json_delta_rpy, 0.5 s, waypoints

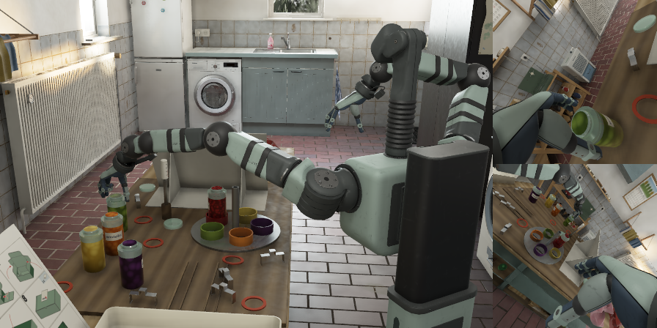R 354 -58 333, 0 -1 -100, 63 78 -1, 81, tips 13 -10 103, 18 89 104, 3 90 105, -11 90 102. L 621 592 129, 0 0 -100, -80 -59 0, 74, tips 13 4 104, 20 -82 105, 6 -83 106, -8 -33 56. Base. Camera -886 874 720, 85 -41 -31, -44 -90 0

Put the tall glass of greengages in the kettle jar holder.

{"right": {"position": {"x": -0.2, "y": 0.0, "z": 0.1}, "thumb": {"thumb_x": 0.0, "thumb_y": 0.1, "thumb_z": 0.0}, "index": {"index_x": 0.0, "index_y": -0.1, "index_z": 0.0}}, "left": {"position": {"x": 1.1, "y": -0.3, "z": -15.2}, "grip": 0.93, "thumb": {"thumb_x": 0.0, "thumb_y": 0.1, "thumb_z": 0.0}, "index": {"index_x": 0.0, "index_y": -0.2, "index_z": 0.0}, "middle": {"middle_x": -0.1, "middle_y": 0.5, "middle_z": 0.0}, "ring": {"ring_x": 0.0, "ring_y": 0.0, "ring_z": -0.3}}, "base": {"forward": 0.1, "left": 0.2, "turn_left": 0.0}}
